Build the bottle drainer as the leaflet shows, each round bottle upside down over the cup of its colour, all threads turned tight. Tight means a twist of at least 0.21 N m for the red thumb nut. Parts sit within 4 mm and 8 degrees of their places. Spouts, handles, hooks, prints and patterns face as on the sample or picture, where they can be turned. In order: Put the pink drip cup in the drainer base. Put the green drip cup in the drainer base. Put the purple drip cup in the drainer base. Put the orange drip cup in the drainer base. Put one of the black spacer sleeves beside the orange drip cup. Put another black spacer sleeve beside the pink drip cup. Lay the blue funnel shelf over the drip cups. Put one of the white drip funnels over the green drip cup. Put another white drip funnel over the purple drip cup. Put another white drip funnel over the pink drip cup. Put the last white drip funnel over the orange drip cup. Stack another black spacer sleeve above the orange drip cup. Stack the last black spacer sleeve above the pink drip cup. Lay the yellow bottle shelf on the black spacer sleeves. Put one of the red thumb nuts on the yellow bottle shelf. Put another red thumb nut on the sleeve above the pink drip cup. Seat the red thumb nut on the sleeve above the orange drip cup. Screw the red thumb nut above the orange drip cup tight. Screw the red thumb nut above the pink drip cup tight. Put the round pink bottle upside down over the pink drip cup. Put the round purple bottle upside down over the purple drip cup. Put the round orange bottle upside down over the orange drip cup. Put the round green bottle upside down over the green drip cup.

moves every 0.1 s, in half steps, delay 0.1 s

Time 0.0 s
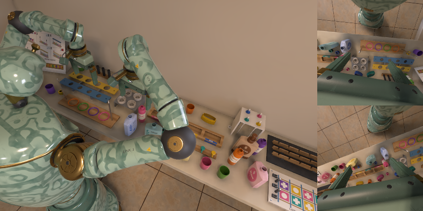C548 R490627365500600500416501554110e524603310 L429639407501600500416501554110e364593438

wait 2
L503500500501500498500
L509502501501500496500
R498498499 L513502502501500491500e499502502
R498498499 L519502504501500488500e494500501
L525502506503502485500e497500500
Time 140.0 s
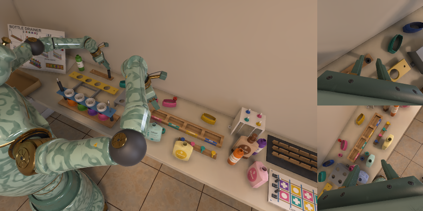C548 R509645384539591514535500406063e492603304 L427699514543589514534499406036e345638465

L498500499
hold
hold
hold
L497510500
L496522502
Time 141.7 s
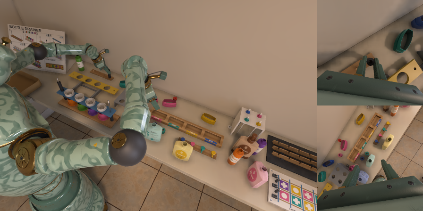C548 R509645384538591514535500406063e492603304 L426711514544589515534499406019e346645464

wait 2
L500486500
L500466500
L500438497499498502500
L501418488499496502500
L507416466499488502500
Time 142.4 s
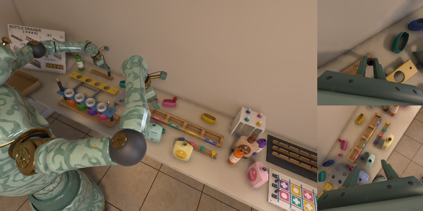C548 R509645384538591514535500406063e492603304 L426704514543589515534499406019e345641465

L511428439498478503500
L518440412498468503500
L521450397497462505500
L523456389495460504500
L524458387495460504500
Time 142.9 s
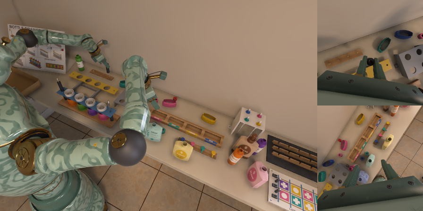C548 R509645384538591514535500406063e492603304 L430686496536590523555499417019e341625465

L524456387497458505500e549440473
L524456387497458505500
L523454384498458503500
L523456384499458502500
L523456384502458501500
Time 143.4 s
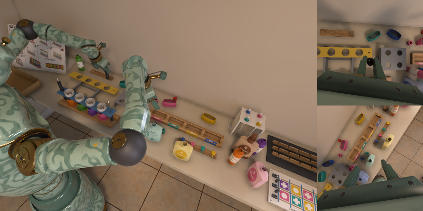C548 R509645384538591514535500406063e492603304 L436674466522592532583500444019e354610458

L524456387502460501500
L524454387503460500500
L522454386504458498500
L522458386504458498500
L523468391506462499500
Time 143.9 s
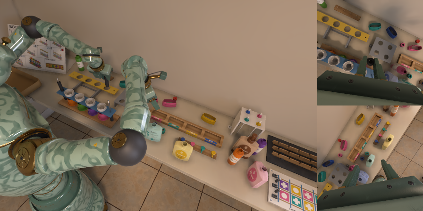C548 R509645384539591514535500406063e492603304 L442662435507591541598501481019e373599440

L519490408503468500500
L513512430503476500500
L505526462501486498500
L500528486500494500500
L500518497
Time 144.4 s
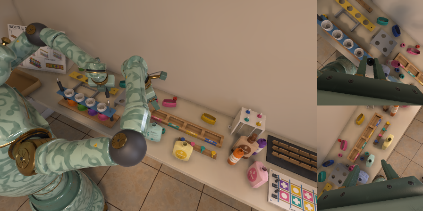C548 R509645383538591514535500406063e492603304 L447661414496589545600500508019e387598423

hold
hold
hold
hold
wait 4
L497510500
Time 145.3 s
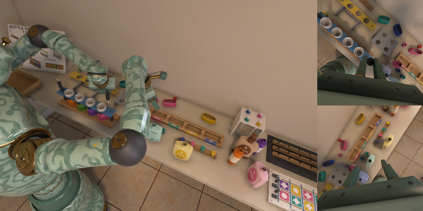C548 R509645384538591514535500406063e492603304 L447663414495589545600501509019e388599423

L497520500
L497520500
L498516499
hold
hold
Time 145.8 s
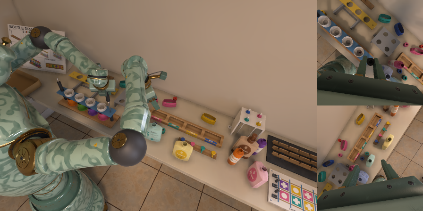C548 R509645384538591514535500406063e492603304 L447667414495589545600501509019e389601424

hold
L496506499501500496500
L493514500500500493500
L494516498
L496514499
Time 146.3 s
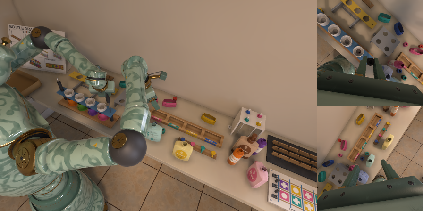C548 R509645384538591514535500406063e492603304 L446669414499589546600497508019e388602426

L497514498
L497514498
hold
L496502499
hold
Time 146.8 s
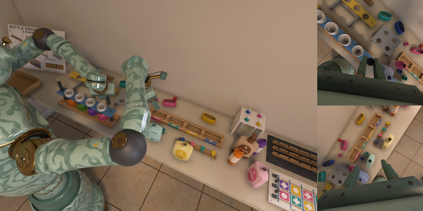C548 R509646384538591514535500406063e492603304 L446673414499589545600497508019e389604427

hold
L498508499499500504500
L501520498500500507500
L501538498
L500554500500500503500
L500560500
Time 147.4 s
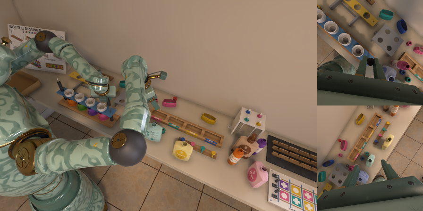C548 R509645383538591514535500406063e492603304 L447677414496589545600500509019e391607426

L500558500
L500542500
L498524499
L498510499
hold
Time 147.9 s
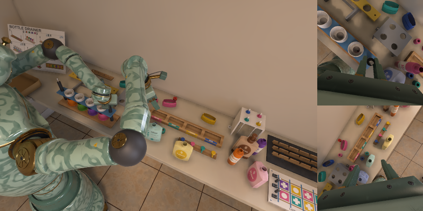C548 R509645384538591514535500406063e492603304 L447690414496589545600500509019e394615426

hold
L500500500500500500513
hold
hold
hold
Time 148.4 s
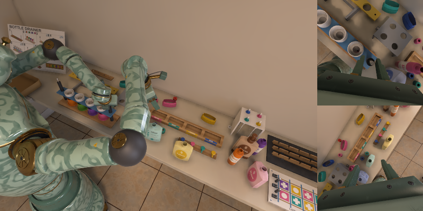C548 R509645384538591514535500406063e492603304 L447691414496589545600501509032e394615426

hold
hold
hold
L497484500
L495468504498498499540
L485460521495492497540
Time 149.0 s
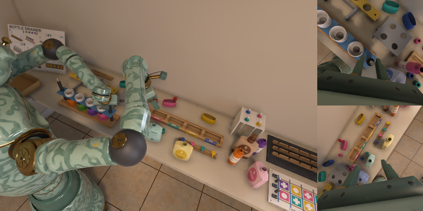C548 R509645384538591514535500406063e492603304 L447690414496589545600500509032e393615427

L473460545493484495522
L456482572490474490500
L443504594485466487500
L435516606483462486500
L432516609483460486500
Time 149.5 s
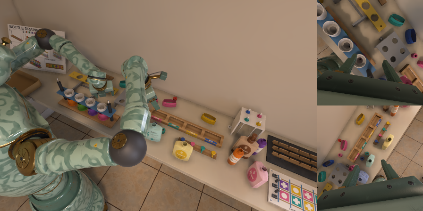C548 R509645383538591514535500406063e492603304 L438683429495593537596494527074e380611442

L433516607483460486500
L433516607484460488500
L435516608484460491500
L435516608484460491500
L434516610483458493500
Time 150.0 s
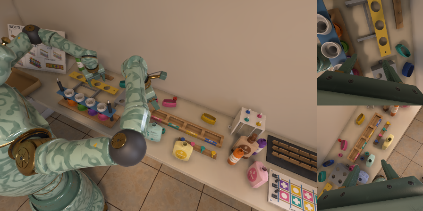C548 R509645384538591514535500406063e492603303 L420688458497598520578490562074e353619461

L435518606482460494500
L437530602483460496500
L443546594486464495500
L457566570491474496500
L474578543495484497500
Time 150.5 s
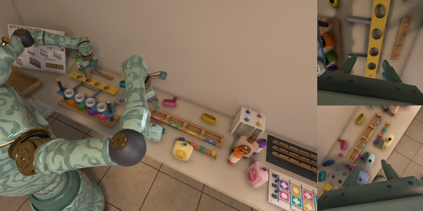C548 R509645384538591514535500406063e492603303 L403696486499600502549499587074e335628466

L489566519498492499500
L498542506
L501520498500500500500
hold
hold
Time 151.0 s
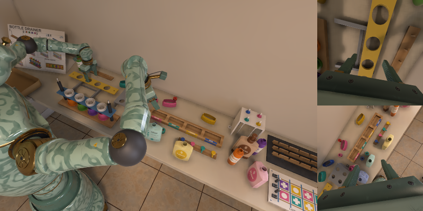C548 R509645384538591514535500406063e492603304 L400711492500600499542501591074e335637466

hold
hold
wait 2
L500508500
L500520500501500498500
L500536500
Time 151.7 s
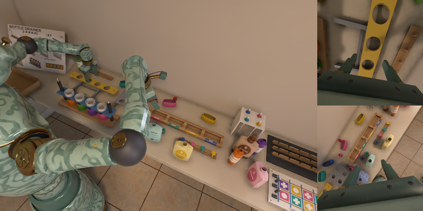C548 R509645384538591514535500406063e492603304 L400712492500600499542501591074e335637466

L500546500
L500540500
L500526500
L500512500
hold
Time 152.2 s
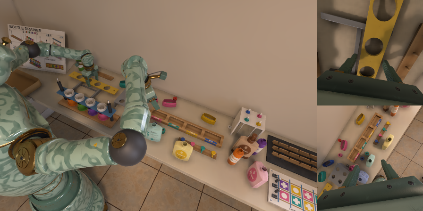C548 R509645384538591514535500406063e492603304 L400721492501600499542501591074e337643466

hold
L498498499502500501475
hold
L500498500500500500500
hold
hold
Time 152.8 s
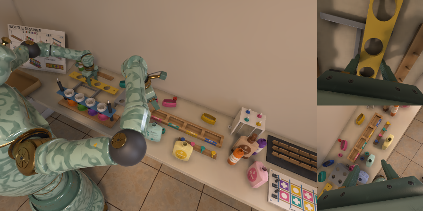C548 R509645384538591514535500406063e492603304 L400721492500600500542500591057e337643466

L498500499500500500491
hold
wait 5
L498486499
L500468497
L505442486
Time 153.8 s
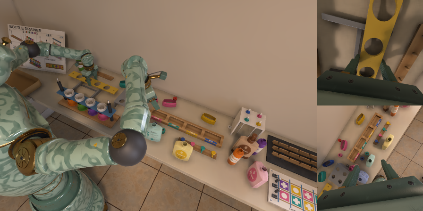C548 R509645384538591514535500406063e492603304 L400720492500600499542500591057e337643466

L508422469
L517414441e490446500
L525420417
L528424405
L530428403
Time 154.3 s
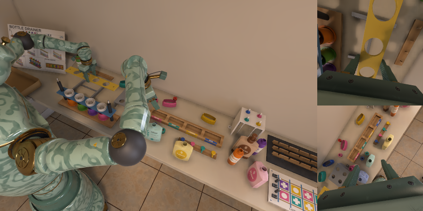C548 R509645384538591514535500406063e492603304 L404700478500600500542500591057e334631466

L531428402
L531428402
L528432409
L524442421
L518458444
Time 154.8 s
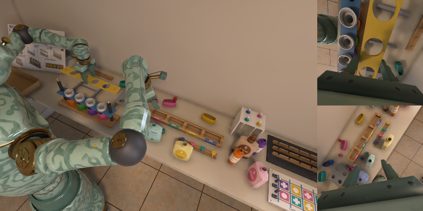C548 R509645384538591514535500406063e492603304 L412681453500600501542500591057e340621464

L510474465
L504486483
hold
hold
hold
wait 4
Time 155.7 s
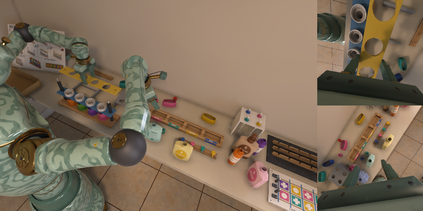C548 R509645384538591514535500406063e492603304 L414677447500600500542500591057e344618463

hold
L495498489
L489498477
L480498459
L473498444
L472500443
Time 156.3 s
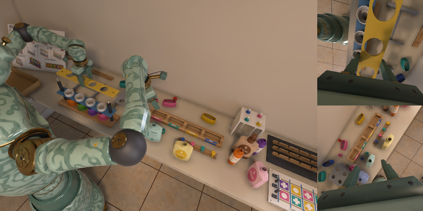C548 R509645384538591514535500406063e492603304 L411677441500600501542499591057e343618463

L474502450
L483510466e502500501
L493516483
L497516493
L498514499
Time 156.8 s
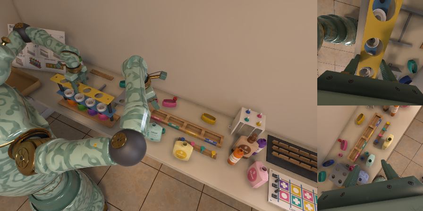C548 R509645384538591514535500406063e492603304 L406679431500600500542500591057e342618463

L500508500498500499500
hold
hold
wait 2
L500508500495500504500
L502516501489500505500
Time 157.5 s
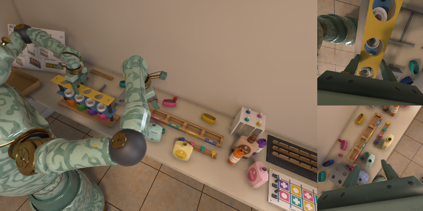C548 R509645384538591514535500406063e492603304 L406681431500600500542500591057e342620464

L502516501492500504500
L500510500
L499506502
L496504502
L497510500505500496500
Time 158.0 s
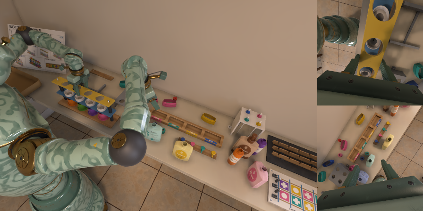C548 R509645383538591514535500406063e492603304 L407684431497600495542506590057e343623464

L500510497511500495500
L500506497508500496500
hold
hold
hold
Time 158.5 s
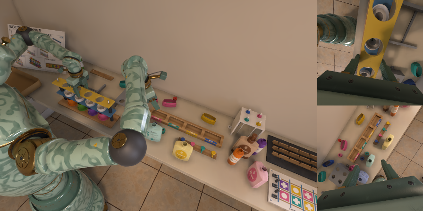C548 R509645384538591514535500406063e492603304 L406686431500600500542500591057e343623464

L500500500500500500513
hold
hold
hold
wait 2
L498484499
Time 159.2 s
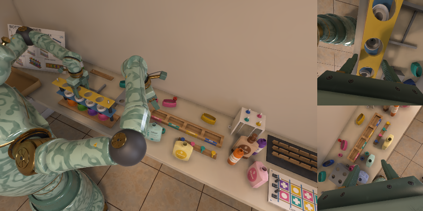C548 R509645384538591514535500406063e492603304 L406686431500600500542500591070e343623464

L498466499
L498442499
L501426498
L501434498
L498456499
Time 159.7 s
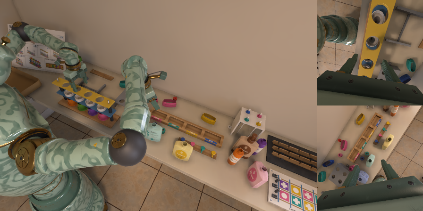C548 R509645384539591514535500406063e492603304 L406673431500600500542500591070e342617463

L498478499
hold
hold
hold
B500499500
B501496500
